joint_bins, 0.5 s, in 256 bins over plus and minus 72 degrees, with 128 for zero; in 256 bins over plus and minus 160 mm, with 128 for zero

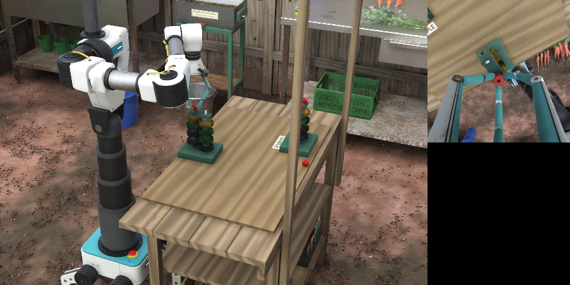R joints 93 10 -81 130 97 -96 -90, 320 113 217, 0 0 -100, -87 -50 0, 21, tips 0 -17 199, 15 8 199, -15 9 199. Torso joints 422. Base. Camera 1214 -1783 1290, -34 79 -51, 92 39 0

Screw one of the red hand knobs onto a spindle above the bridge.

128 128 128 128 128 128 128 9 128 128 128 128 128 128 128 128 128 128 128 128 128
